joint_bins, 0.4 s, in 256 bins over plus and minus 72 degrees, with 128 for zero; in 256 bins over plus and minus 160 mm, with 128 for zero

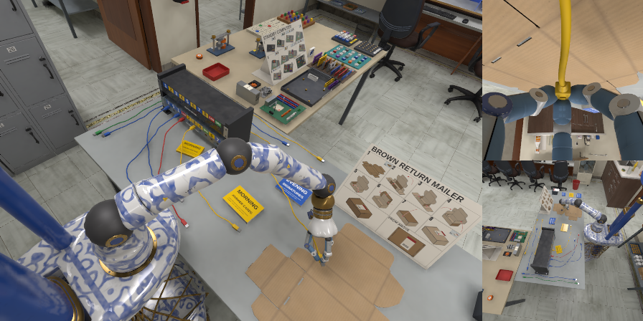R joints 17 68 -29 61 -15 61 47, 483 -434 108, -39 -51 -77, 44 -83 33, 6, tips 0 -14 145, 12 7 146, -5 2 145. Torso joints 587. Base. Camera 36 -385 944, 51 39 -77, 68 -73 8

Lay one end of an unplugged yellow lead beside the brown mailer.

122 120 124 155 130 118 140 0 129 130 127 128 128 128 127 128 129 128 128 128 128
